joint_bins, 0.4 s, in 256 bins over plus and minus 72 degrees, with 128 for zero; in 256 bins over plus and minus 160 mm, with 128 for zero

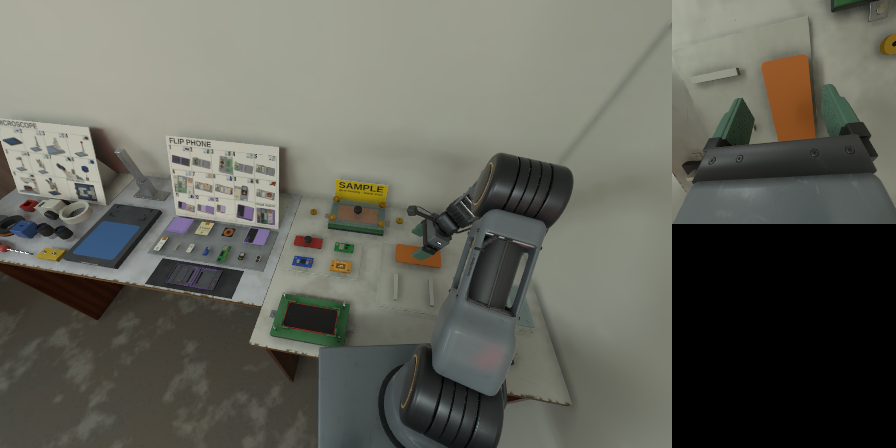R joints 25 45 101 36 46 50, 496 -119 892, 9 42 -90, 97 -22 -1, 85. Torso joints 560. Base. Camera 17 163 1583, 64 -2 -77, -4 -100 0

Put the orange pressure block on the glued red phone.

129 130 125 126 129 129 229 128 128 128 128
